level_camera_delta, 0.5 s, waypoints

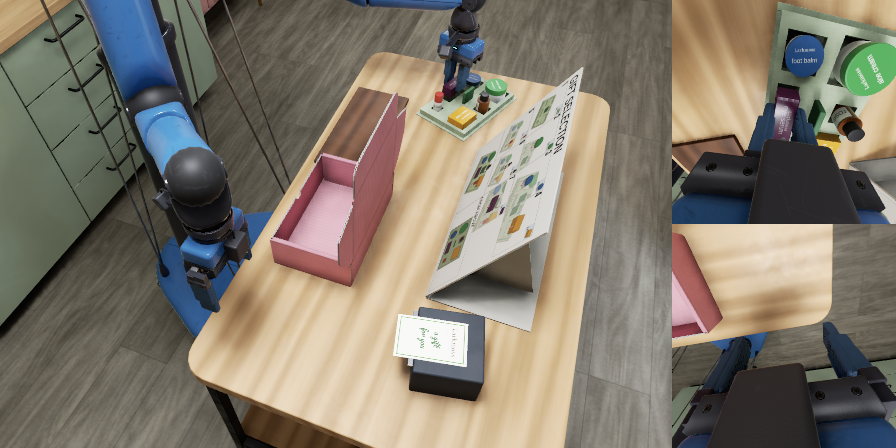R -187 714 483, 0 100 0, -37 0 -93, 94. L 273 829 1126, 0 100 0, 71 0 -70, 25. Base. Camera 880, -2 77 63, 100 2 0

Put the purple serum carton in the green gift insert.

R500500500 L502505498515500504476 B500500500
